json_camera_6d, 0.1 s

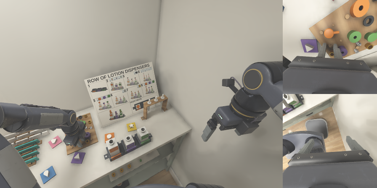R 261 129 421, 0 72 69, 99 -12 12, 110. L -321 260 703, 0 72 69, 14 -69 71, 24. Base. Camera 697, 0 -72 -69
{"right": {"position": [0.261, 0.129, 0.421], "rotation": [-0.171, -0.682, 0.711, 0.985, -0.117, 0.124], "gripper": 0.110}, "left": {"position": [-0.321, 0.260, 0.703], "rotation": [-0.991, -0.097, 0.095, 0.136, -0.687, 0.714], "gripper": 0.024}, "base": [0.000, 0.000, 0.000]}

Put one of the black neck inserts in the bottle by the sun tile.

{"right": {"position": [0.261, 0.129, 0.421], "rotation": [-0.171, -0.682, 0.711, 0.985, -0.117, 0.124], "gripper": 0.110}, "left": {"position": [-0.326, 0.240, 0.689], "rotation": [-0.989, -0.106, 0.105, 0.149, -0.686, 0.713], "gripper": 0.024}, "base": [0.000, 0.000, 0.000]}
